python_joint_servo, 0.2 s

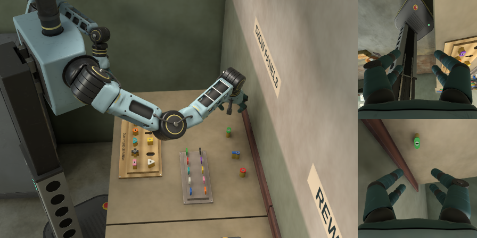R joints 45 31 -33 70 -123 78 58, 621 -240 161, 29 31 -91, -72 69 0, 53, tips 19 -35 131, 19 35 131, -19 35 131, -19 -34 131. L joints 61 78 -97 136 -94 65 9, 230 188 134, -30 -31 -90, 72 -70 0, 64, tips 18 40 131, 19 -40 131, -19 -40 131, -19 40 131. Torso joints 851. Base. Camera -209 -1192 1255, 38 62 -68, 85 -53 -1
right.servo_j([0.777, 0.547, -0.568, 1.218, -2.140, 1.357, 1.011])
right.gripper.move(0.053)
right.move_thumb(0.019, -0.035, 0.131)
right.move_index(0.019, 0.035, 0.131)
right.move_middle(-0.019, 0.035, 0.131)
right.move_ring(-0.019, -0.034, 0.131)
left.servo_j([1.073, 1.358, -1.688, 2.369, -1.640, 1.129, 0.162])
left.gripper.move(0.064)
left.move_thumb(0.018, 0.040, 0.131)
left.move_index(0.019, -0.040, 0.131)
left.move_middle(-0.019, -0.040, 0.131)
left.move_ring(-0.019, 0.040, 0.131)
torso.move(0.851)
base.move(0.000, 0.000, 0.000)

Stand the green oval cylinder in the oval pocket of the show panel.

right.servo_j([0.739, 0.511, -0.589, 1.125, -2.151, 1.252, 0.950])
right.move_index(0.019, 0.035, 0.132)
right.move_ring(-0.019, -0.035, 0.131)
left.gripper.move(0.065)
left.move_middle(-0.019, -0.040, 0.132)
left.move_ring(-0.019, 0.041, 0.131)
